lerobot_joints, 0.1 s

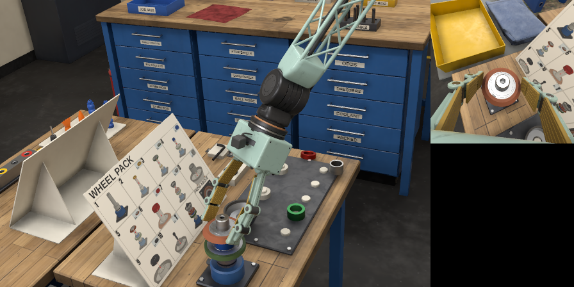R joints -28 37 109 79 18 75, 771 511 156, 28 50 -82, 86 -50 -1, 97. Torso joints 145. Camera 239 1397 977, 44 -74 -50, -88 -46 -9
{"j1.pos": -28.0, "j2.pos": 37.0, "j3.pos": 108.6, "j4.pos": 78.6, "j5.pos": 18.3, "j6.pos": 75.2, "grip.pos": 55, "t1.pos": 145.2}

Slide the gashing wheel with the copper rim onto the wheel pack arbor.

{"j1.pos": -28.0, "j2.pos": 38.1, "j3.pos": 109.0, "j4.pos": 83.1, "j5.pos": 17.7, "j6.pos": 70.4, "grip.pos": 49, "t1.pos": 145.3}
